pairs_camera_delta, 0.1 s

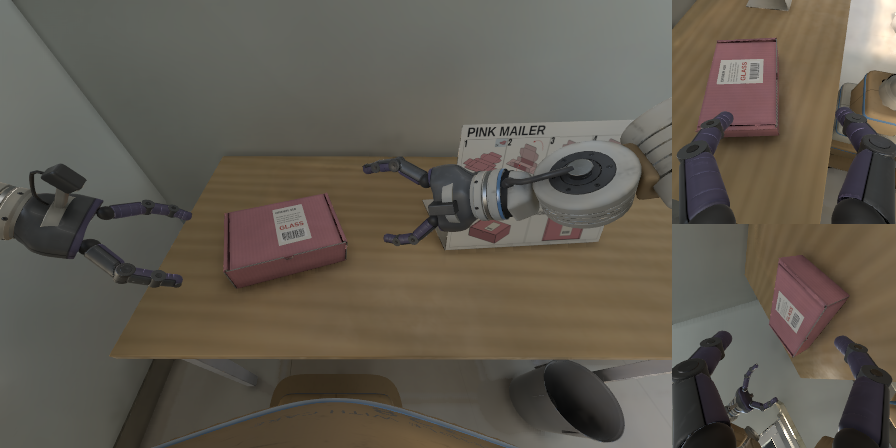R 78 -33 395, -66 1 75, 32 91 27, 112, tips 0 -65 146, 0 64 146. L -247 31 357, 71 27 65, 29 72 -63, 111, tips 0 64 146, 0 -64 147. Base. Head 0 49. Camera 503, 0 -65 -76

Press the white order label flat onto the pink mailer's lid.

done
